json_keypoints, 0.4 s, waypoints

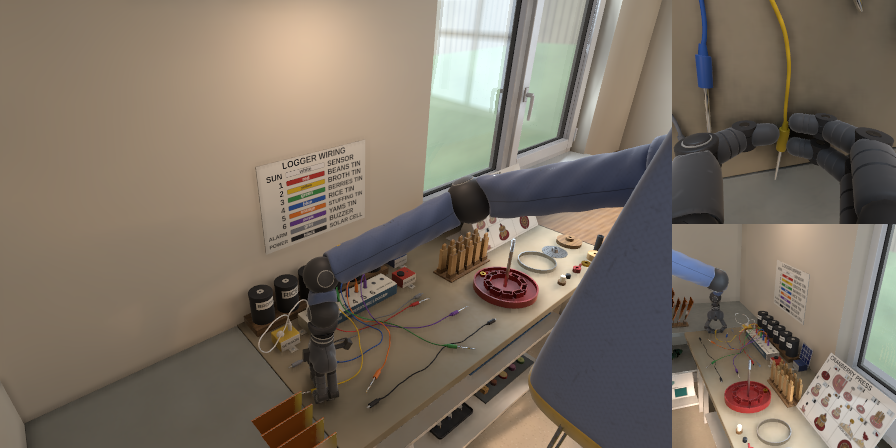R 640 285 3, 1 8 -100, -98 20 0, 9, tips 0 -17 159, 15 14 159, -15 14 160. Base. Camera -91 650 937, 76 -45 -46, -52 -85 -3
{"arm": {"points": [638.9, 275.3, 122.2, 654.4, 282.2, 2.5, 626.4, 287.8, 2.7], "thumb": [0.0, -16.8, 158.7], "index": [15.2, 14.5, 159.2], "middle": [-15.2, 14.0, 160.3]}, "base": [0.0, 0.0, 0.000]}

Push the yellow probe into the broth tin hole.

{"arm": {"points": [638.9, 275.1, 121.1, 653.3, 282.4, 1.5, 628.0, 287.5, 1.5], "thumb": [0.0, -14.7, 158.3], "index": [15.2, 13.3, 159.1], "middle": [-15.2, 10.5, 160.3]}, "base": [0.0, -0.1, 0.000]}
